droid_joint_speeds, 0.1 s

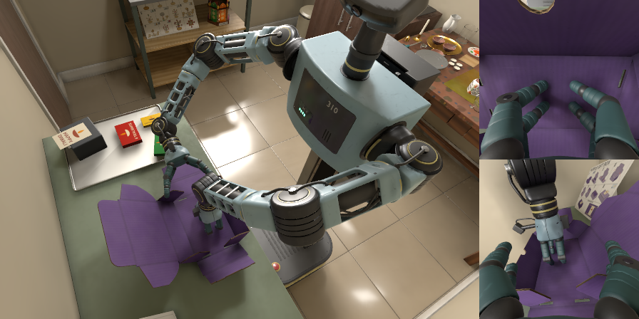R joints 55 55 -92 81 -11 56 159, 447 -119 914, 1 98 -22, 98 -5 -18, 112, tips 18 -75 126, 19 74 127, -19 80 123, -19 -74 127. L joints 91 0 -129 80 -81 52 164, 428 -13 818, 0 0 -100, 4 100 0, 30, tips 19 23 131, 19 -24 131, -19 -23 131, -19 23 131. Torso joints 749. Base. Camera 586 358 1723, -33 -49 -81, -88 48 7

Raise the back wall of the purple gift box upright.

[-0.34, 0.17, 0.12, 0.36, 0.10, -0.23, -0.60, 0.00, 0.000, -0.068, -0.046, 0.000, 0.078, -0.049, 0.000, 0.088, -0.055, 0.000, -0.078, -0.049, -0.01, 0.00, 0.00, -0.02, 0.01, 0.00, -0.01, 0.69, 0.000, 0.000, 0.000, 0.000, 0.000, 0.000, 0.000, 0.000, 0.000, 0.000, 0.000, 0.000, 0.000, 0.000, 0.000, 0.00]
